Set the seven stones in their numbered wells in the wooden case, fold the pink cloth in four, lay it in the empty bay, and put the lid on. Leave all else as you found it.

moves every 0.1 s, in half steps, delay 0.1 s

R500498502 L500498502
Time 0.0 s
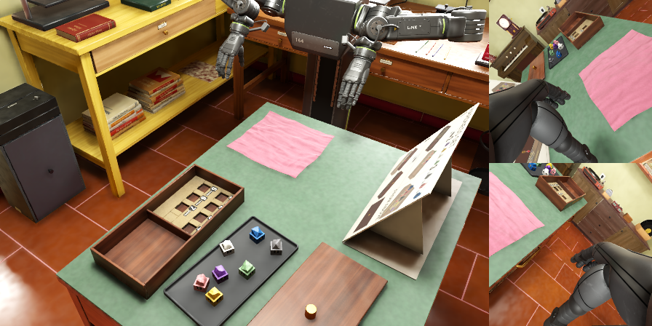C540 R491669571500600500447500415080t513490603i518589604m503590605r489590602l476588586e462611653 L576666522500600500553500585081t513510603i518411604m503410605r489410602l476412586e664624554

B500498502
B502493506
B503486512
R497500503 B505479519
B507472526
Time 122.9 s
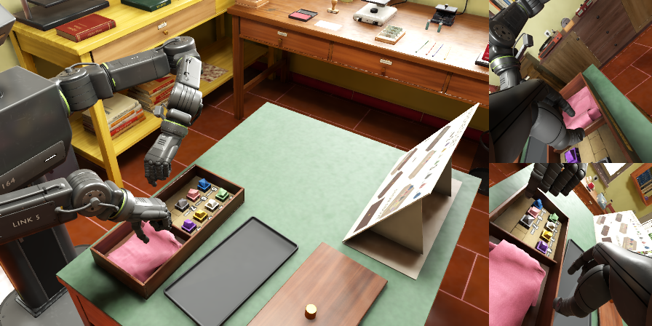C540 R451674398513599492582494558025t513513604i513566605m506536563r491534555l482533550e365625349 L448672440497599487551513585011t513477604i513444605m506464562r492466555l482467550e453639536

R466464451515544507500 L560452579517488498500
R468466454515542507500e456472488 L556454577517488498500
R473470459513536507500e460478489 L547462564515490499500
R477478468511530505500 L534470549511492498500
R484486480 L520482529
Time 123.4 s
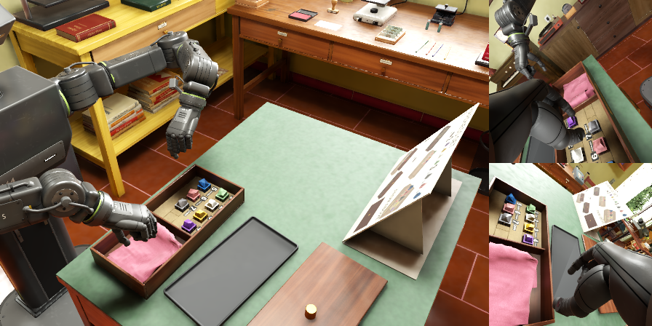C540 R445668389506600500595494532025t513513604i513566605m506536563r491534555l482533550e355620346 L460663456499600496544504590011t513477604i513444605m506464562r492466555l482467550e448638544

hold
L503496505502498498500
hold
hold
hold
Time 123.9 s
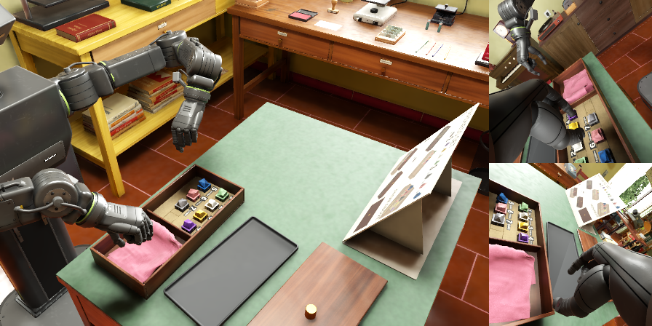C540 R444667387506600501596494526025t513513604i513566605m506536563r491534555l482533550e353619345 L462662458500600498542501591011t513477604i513444605m506464562r492466555l482467550e447638545

Rt500499501i500501501
Rt500494501i501507501m499501509
Rt500486501i503514501m498509527
Rt500480499i505520499m499533540
Rt500482498i505514499m500551533
Ri504509498m501539517
Rm502524502
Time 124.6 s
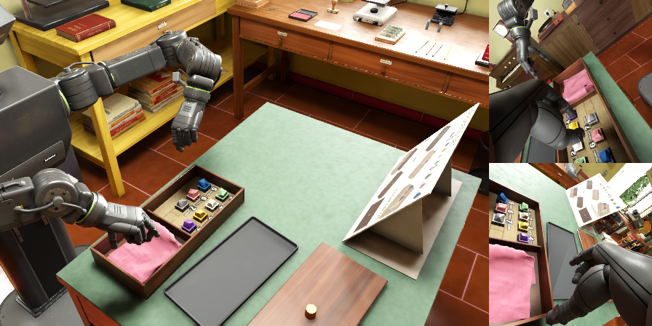C540 R444667387506600501596494526067t513495604i517586605m504563603r491534555l482533550e353619345 L462662458500600499542501591011t513477604i513444605m506464562r492466555l482467550e447638545

Rm501510499
Rt500499500
Rm500504500
hold
hold
B501503503
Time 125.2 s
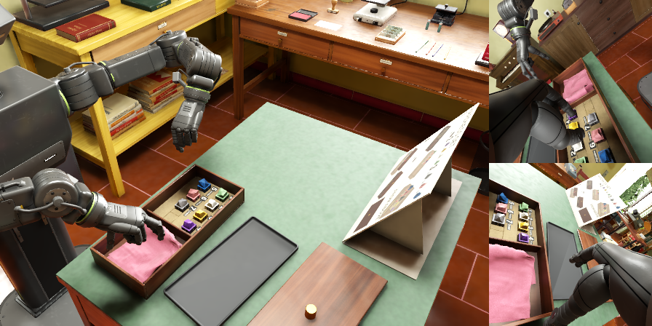C540 R444667387506600501596494526080t513489603i519587605m505590605r491534555l482533550e353619345 L462662458500600499542501591011t513477604i513444605m506464562r492466555l482467550e447638545

B503510514
B505521529
B507532544
B509542557
R502498509 B511549567
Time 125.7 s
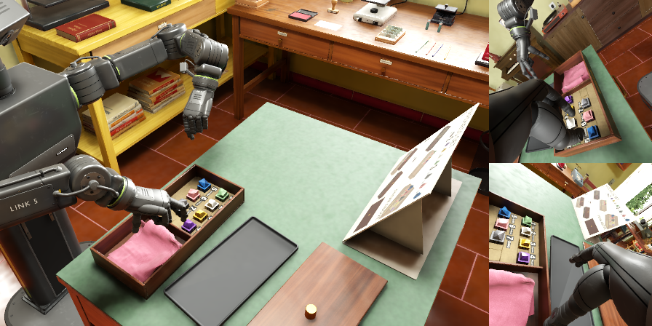C540 R461667407506600502593494537080t513489603i519587605m505590605r491534555l482533550e376619356 L471662480500600499531501595011t513477604i513444605m506464562r492466555l482467550e446638565

B511553574
B511555577
B511555577
B511553572
B510547565
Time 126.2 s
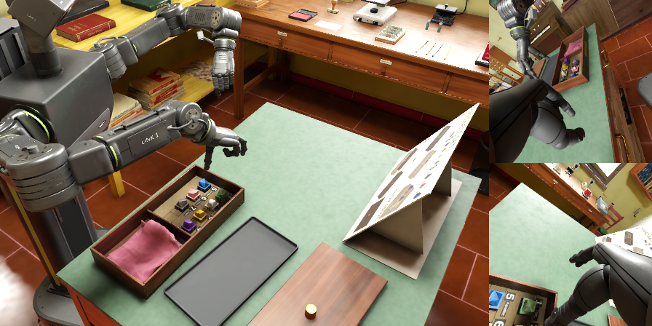C540 R491667463505600503580494560080t513490603i519587605m505590605r491534555l482533550e422619389 L482662535500600498505502600011t513477604i513444605m506464562r492466555l482467550e435638610

B508539554
B507530541
B505519526
hold
hold
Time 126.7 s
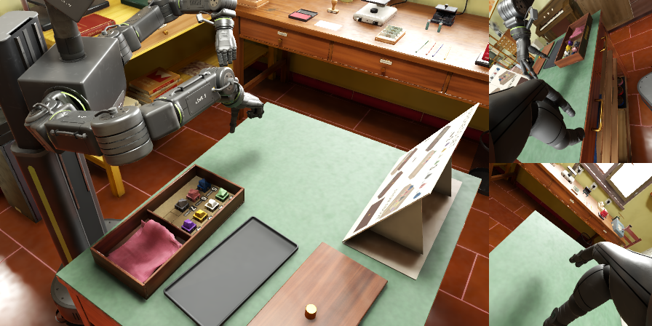C540 R501667492504600503571495570080t513490603i519587605m505590605r491534555l482533550e442619410 L481662563501600498492502600011t513477604i513444605m506464562r492466555l482467550e426638630

hold
hold
hold
hold
hold
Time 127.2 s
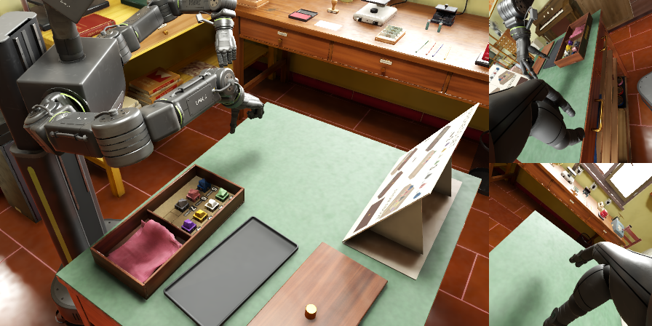C540 R500667491504600504571494570080t513490603i519587605m505590605r491534555l482533550e441619409 L481662562501600499492501600011t513477604i513444605m506464562r492466555l482467550e426638630

hold
R497498493i500499500m500499500
R503500480500508500500t500506501i500494500m500494500
R507502461500516500500t500511501i500489500m500488500
R514506429500528498500t500512501m500488500
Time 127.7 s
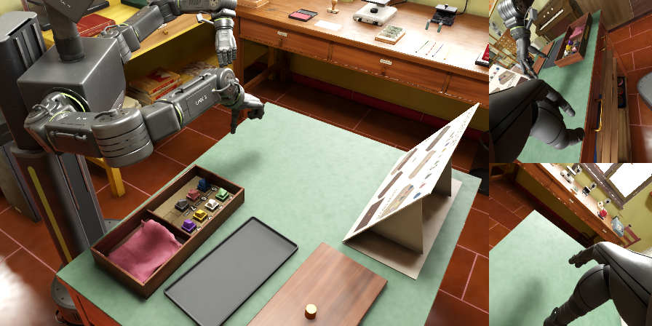C540 R501667489504600504574494568075t513495604i519580606m505584605r491534555l482533550e441619408 L481662562501600499492501600011t513477604i513444605m506464562r492466555l482467550e426638630

R520508402500536498500t500512500i501490499m500488500
R525510383500542498500t500512500i501488500m500488500e456508451
R526510377500546498500t500512500i500494500m500488500e455508453
R527510373500548498500t500506500i500494500m500495500e456508457
R527510373498548498500t500504500m500496500
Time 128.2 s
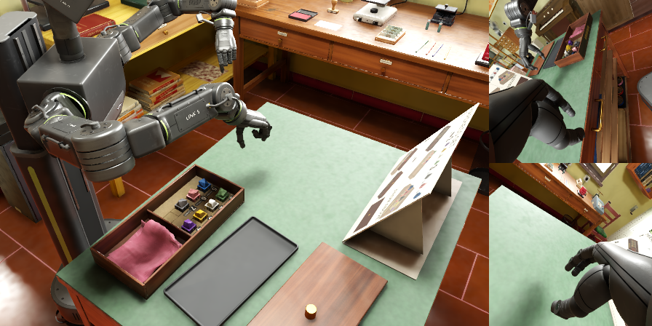C540 R506669468506600503589493545043t513512605i520568605m505567605r491534555l482533550e432621399 L481662562501600499492501600011t513477604i513444605m506464562r492466555l482467550e426638630

R527510373498548498500t500502500m500499500
R527510373498548498500t500507499i500496500m500496499r500500498l500500499
R527510373500550498500t499500500i500499500m500499500r501500500l500499500
R527510373500550498500t500504500i500497500m500497500e476512480
R527512375500548498500t500498500i500501500m500501500r500500501l501500501e481508485
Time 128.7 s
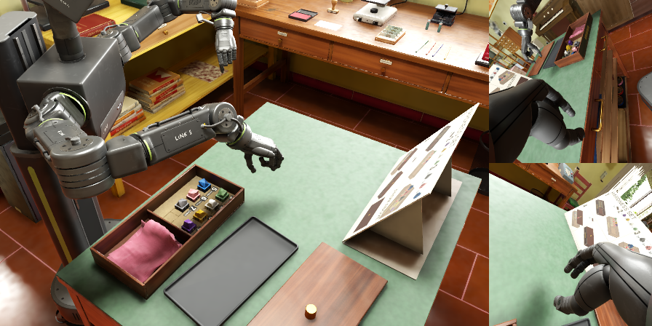C540 R511671445508600501598492517036t513515604i520564605m505564605r492534554l482533550e426624393 L481662562501600499492501600011t513477604i513444605m506464562r492466555l482467550e426638630

R529510373498548498500m500501500
R529510375498548498500t500498500
R529510373498548498500
R527510375498548500500
R527510373498548498500e506506501
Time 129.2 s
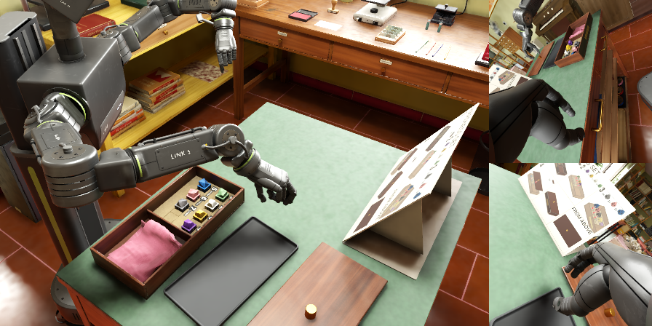C540 R518673417509600498598491481038t512514604i520564605m505565605r492534555l482533550e422627390 L481662561501600499492501600011t513477604i513444605m506464562r492466555l482467550e426638630

R527510373498548498500
R529510375498550498500
R528510379498550498500
R526510385498548498500
R524512397498544498500
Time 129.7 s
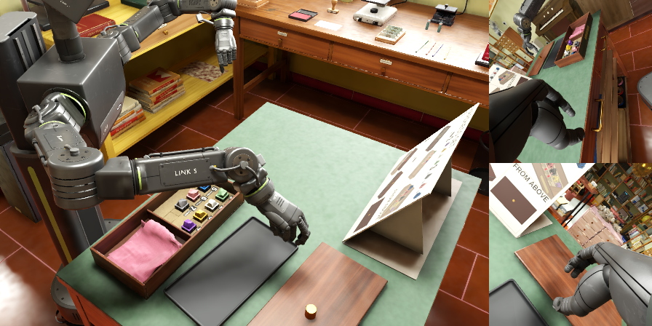C540 R523676395508600496587491452038t512514604i520564605m505565605r492534555l482533550e424628391 L481662561501600499492501600011t513477604i513444605m506464562r492466555l482467550e426638630

R521516406498538498500
R522530403498526500500e538520521
R524542397e538528521
R522546403498506500500e536530523
R518544422498502498500
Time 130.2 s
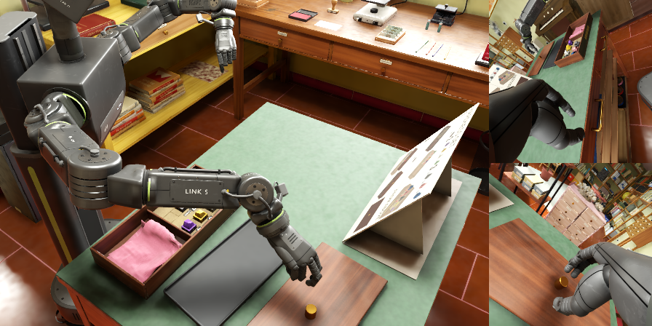C540 R528681374507600494576491435038t512514604i520564605m505565605r492534555l482533550e430631394 L481662562501600499492501600011t513477604i513444605m506464562r492466555l482467550e426638630

R511528453
R505514479
hold
hold
hold
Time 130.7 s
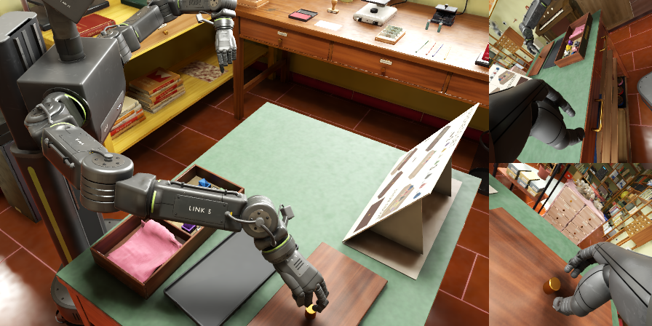C540 R530686366508599493575489435038t512514604i520564605m505565605r492534555l482533550e434635396 L481662561501600499492501600011t513477604i513444605m506464562r492466555l482467550e426638630

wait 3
R497498503
hold
hold
R498500502
hold
hold
R505510497
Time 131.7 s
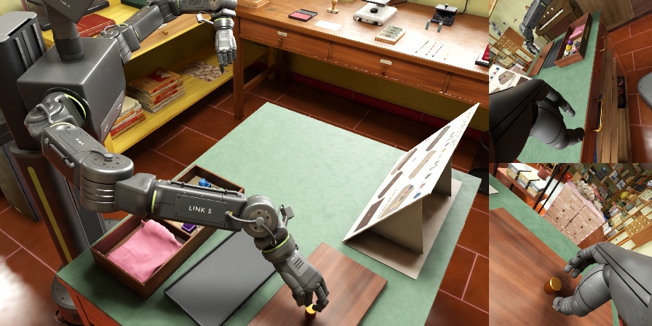C540 R530686367508599493575489435038t512514604i520564605m505565605r492534555l482533550e434635396 L481662561501600499492501600011t513477604i513444605m506464562r492466555l482467550e426638630

R512522492
R514538491
R514548493
R507550495
R502544498
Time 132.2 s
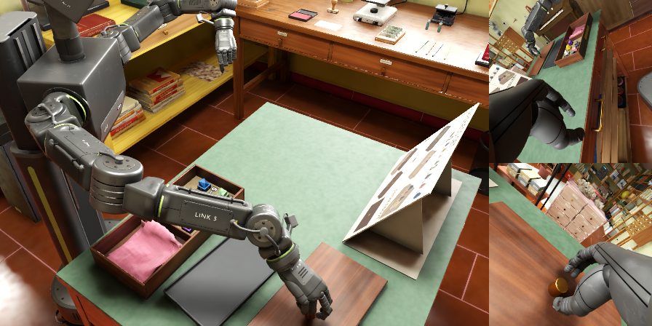C540 R532692365508599493575490435038t512514604i520564605m505565605r492534555l482533550e437639398 L481662561501600499492501600011t513477604i513444605m506464562r492466555l482467550e426638630

R498530500
hold
hold
Rt500503500i500498500m500498500
Rt500505500i500495500m500495500
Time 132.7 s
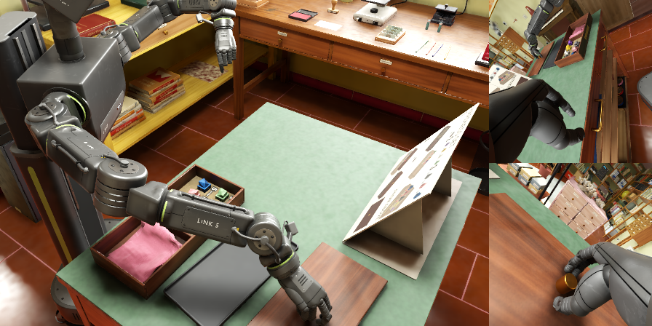C540 R532696365508599493575489435037t513515604i520564605m505565605r492534555l482533550e438642399 L481662562501600499492501600011t513477604i513444605m506464562r492466555l482467550e426638630

hold
Ri500496500m500495500
Rt500504500i500496500m500495500
Rt500504500i500496500m500495500
Rt500504500i500496500m500495500
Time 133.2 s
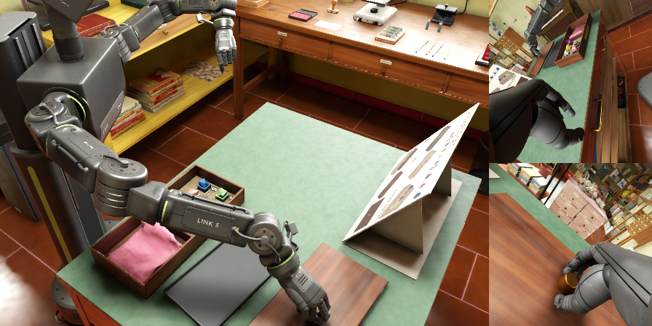C540 R532696365508599494575490435027t512518604i520558605m505558605r492534555l482533550e438642399 L481662562501600499492501600011t513477604i513444605m506464562r492466555l482467550e426638630

Rt500505500i500501500m500501500
Rt500505500i500501500m500501500
Rt500505500
Rt500505500
Rt500505500
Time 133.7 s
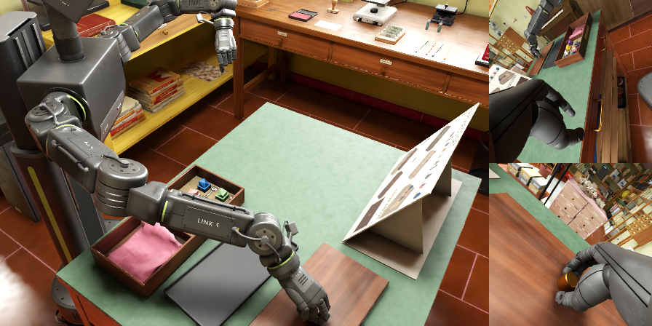C540 R533697365508599493575489435023t513523605i520559605m505558606r492534555l482533550e438642399 L481662562501600499492501600011t513477604i513444605m506464562r492466555l482467550e426638630

Rt500505500
Rt500505500
Rt500505500
Rt500505500
Rt500504499i499497500m500497499
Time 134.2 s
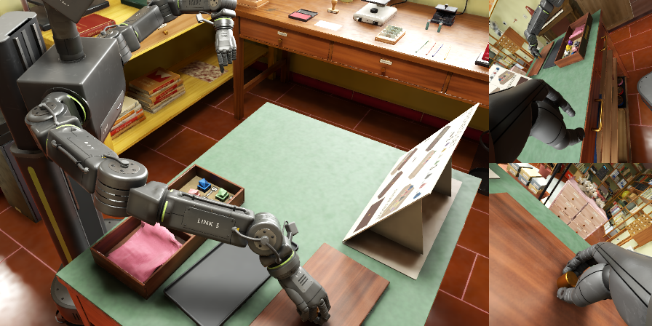C540 R533697365508599493575489435017t513529605i520559606m505559606r492534555l482533550e438642399 L481662562501600499492501600011t513477604i513444605m506464562r492466555l482467550e426638630

Rt501509497i499494499m500494498r500500498l500500498
Rt501515494i499490498m500490497
Rt502516493i499490497r500500497
R496498499t502516494m500490497l501500498
R495480503r500500498
R490458506r500500498l501500498
R477426519500500500500r500500498l500500498
R460404532
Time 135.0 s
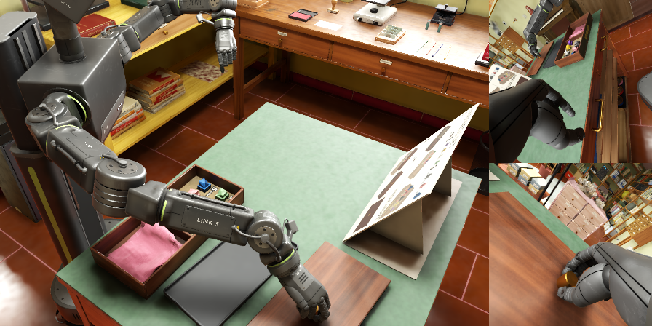C540 R532694365508599493575490435016t513529604i520557605m506557605r492534551l483533547e438641399 L482662561500600499492501600011t513477604i513444605m506464562r492466555l482467550e426638630

R454400539t501517494m499492497r500500498l500500498e448438468
R457414535e456448476
R472442524e474466488
R485468513r500501498l500501499e489486495
hold
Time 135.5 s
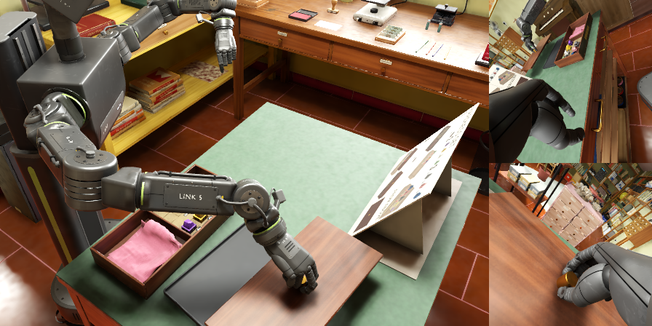C540 R525679371508599493575489435015t513529605i520557605m505556605r492533549l482533544e428631393 L481662561501600499492501600011t513477604i513444605m506464562r492466555l482467550e426638630

hold
hold
hold
hold
B499500500
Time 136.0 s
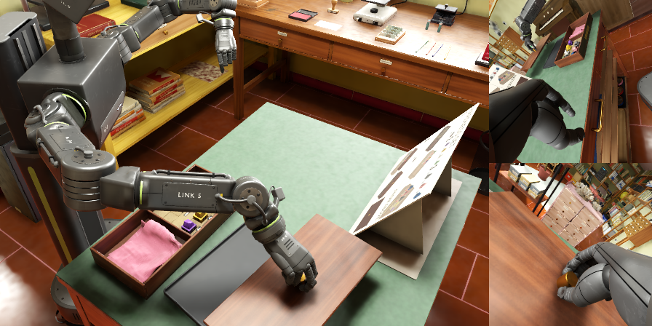C540 R525678371508599493575490435015t513529605i520557605m505556605r492534548l482534544e428630392 L481662561501600499492501600011t513477604i513444605m506464562r492466555l482467550e426638630

B494504500
Rr500501499l500501499 B484511500
B471518500
B460525500
B452530500
